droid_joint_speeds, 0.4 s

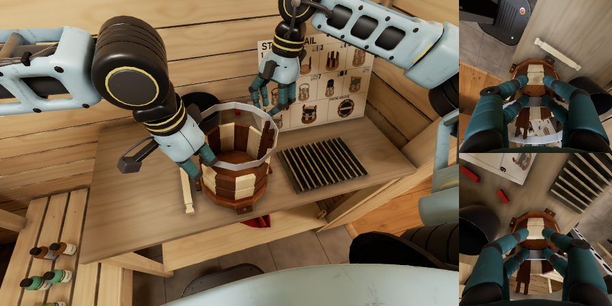R joints 99 54 -86 99 -74 97 17, 466 -215 1029, -8 15 -99, -87 -50 0, 19, tips 18 -18 131, 19 18 131, -19 18 131, -19 -17 131. L joints 114 26 -93 119 107 -78 -58, 346 -7 1037, 8 -14 -99, 87 50 0, 21, tips 18 18 131, 19 -18 131, -19 -18 131, -19 18 131. Torso joints 673. Base. Head -15 54. Camera 124 -20 1363, 56 -15 -81, -26 -96 0

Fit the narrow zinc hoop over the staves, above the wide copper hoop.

[-0.01, 0.00, -0.01, 0.00, -0.01, -0.01, 0.00, 0.83, 0.000, 0.000, 0.000, 0.000, 0.000, 0.000, 0.000, -0.003, 0.002, 0.000, 0.000, 0.000, -0.02, 0.00, -0.02, 0.01, -0.03, 0.02, 0.01, 0.81, 0.000, 0.000, 0.000, 0.000, 0.000, 0.000, 0.000, 0.000, 0.000, 0.000, 0.000, 0.000, 0.000, 0.000, 0.000, 0.000, 0.00, 0.00]
